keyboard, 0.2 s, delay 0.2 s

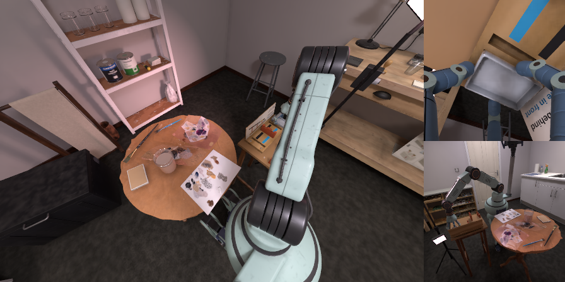R 436 651 603, 1 100 4, -71 -2 70, 60, tips 0 -36 146, 33 20 146, -34 20 146. Base. Head -45 55. Camera 665, 0 82 57, 100 0 0

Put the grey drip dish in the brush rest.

> w1 x15
